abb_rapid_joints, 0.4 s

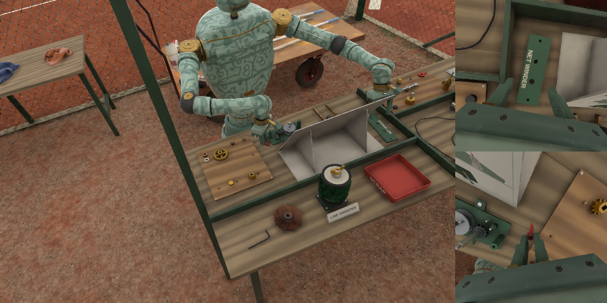R joints 87 25 -86 89 -134 107 -8, 514 -103 66, 0 1 -100, 60 -80 -1, 13. L joints 65 46 -45 62 -145 93 -33, 626 439 51, 30 -6 -95, -18 -98 0, 71. Torso joints 320. Base. Camera 1354 -483 1025, -66 16 -73, 39 91 -15
T_ROB_R: MoveAbsJ [86.6,25.2,-86.4,88.5,-133.8,107.0,-8.2], vmax, fine, tool0;
T_ROB_R: g_MoveTo 13.3;
T_ROB_L: MoveAbsJ [64.9,46.4,-45.2,62.3,-144.9,93.2,-32.8], vmax, fine, tool0;
T_ROB_L: g_MoveTo 71.1;
Set_torso [320.1];
Set_base [0.0,0.0,0.0];

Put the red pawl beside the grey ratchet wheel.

T_ROB_R: MoveAbsJ [89.9,24.9,-90.3,89.0,-129.6,103.8,-30.6], vmax, fine, tool0;
T_ROB_R: g_MoveTo 6.8;
T_ROB_L: MoveAbsJ [64.9,46.3,-45.2,62.2,-144.8,93.2,-32.8], vmax, fine, tool0;
Set_base [0.1,0.2,0.0];
